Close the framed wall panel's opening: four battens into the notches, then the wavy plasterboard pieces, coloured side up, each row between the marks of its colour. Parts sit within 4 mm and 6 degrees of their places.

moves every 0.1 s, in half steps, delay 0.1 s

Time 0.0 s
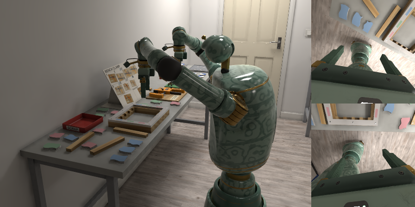C520 R527606669500600500512500599110e568581722 L482611588501600501512499599110e507565522

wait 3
Re501496501 Le499496499
hold
Re506488503 Le499492499
R503502500e507486504 Le499490499
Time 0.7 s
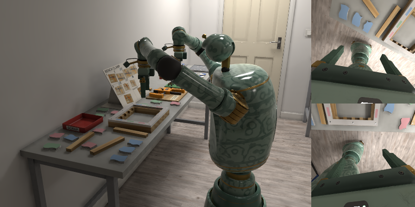C520 R527606670500600500511500599110e568580722 L481611588500600501512499599110e507564522

Re509482503 L500500500e500486497
Re507484504 Le500488497
Re509482503 Le500486497
Re509478503 Le500484497
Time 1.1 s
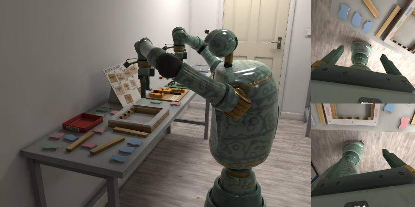C520 R527606670500600500512500599110e570576723 L481611588501600501512499599110e507561522

Re509476503 L503500500e500482497
Re510474504 L503500500e500482497
R501502499e510472504 Le499482499
Re510472501 Le500482500
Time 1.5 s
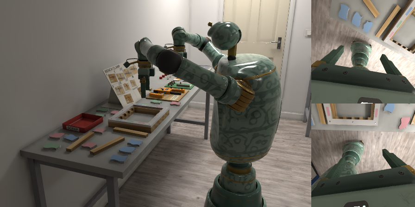C520 R527606670500600500512500599110e572570724 L482611588501600501512499599110e507557522

Re509476503 Le501482499
R501498501e507476501 Le500484500
Re509472503 Le500482500
Re507470501 Le500482500
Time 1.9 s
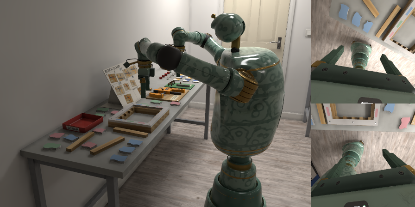C520 R527606670500600500512500599110e574565724 L481611588501600500512499599110e507553522

Re507470501 Le500480500
Re507468501 L500498500e501480501
R503498500e506470500 Le501482501
Re504472501 Le500484500
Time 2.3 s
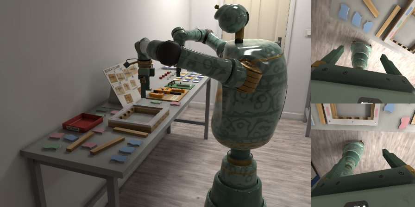C520 R527606670500600500512500599110e575558724 L481611588501600500512500599110e507549522

Re503474500 Le501486501
Re503478500 Le500486500
R501498499
Re501484499 L500496500e501488499
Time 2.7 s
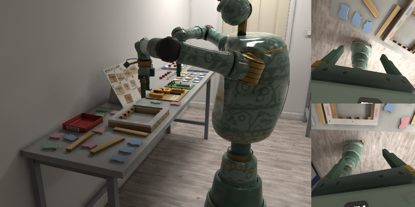C520 R527606670500600500512500599110e576554724 L481611588501600500512499599110e507547523

Le501492499
hold
hold
hold
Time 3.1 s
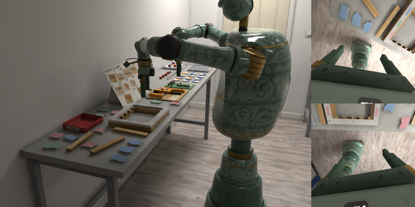C520 R527606669500600499512501599110e576552724 L482611588501600500512499599110e507546523

Re500494500 Le503492500
hold
hold
hold
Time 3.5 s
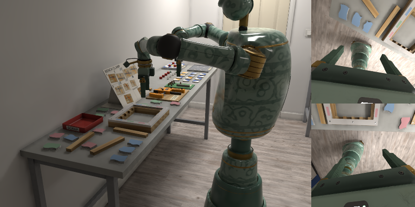C520 R527606669500600500512501599110e576551724 L481611588500600501512499599110e507545523

R500498500 L497506483500494500460
L489514465500486500460
L483524442500476500460
L477532426500466500462
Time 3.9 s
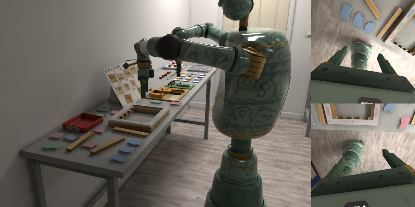C520 R527606670500600499512501599110e576551724 L480613584500600501506499600070e508546517

L469542407500454500500
L466548396500444500500
L466552390500438500500
L465554389500434500500
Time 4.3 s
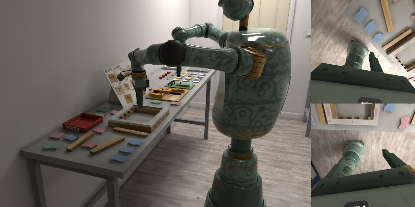C520 R527606669500600499512501599110e576551724 L474623564501600501470500595036e511551503

L465554389499432501500
L465556389499432501500
L465556392499434501500
L466558393500434500500
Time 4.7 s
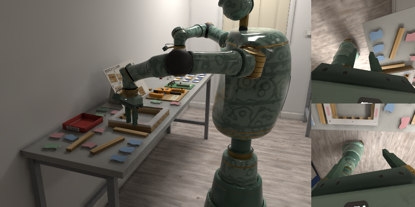C520 R527606669500600499512501599110e576551724 L466635540500600501428500569036e515556492

L466560393500436500500
L468562398499440501500
L472562410499450501500
L476560424499460501500
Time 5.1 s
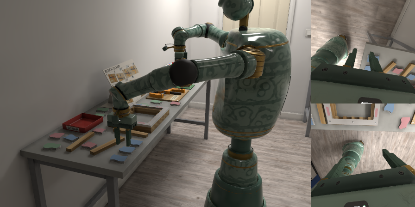C520 R527606669500600499512501599110e576551724 L459648518500600500404500530036e517564488

L482552447499474501500
L489540471500488500500
L496522490501496501500
hold
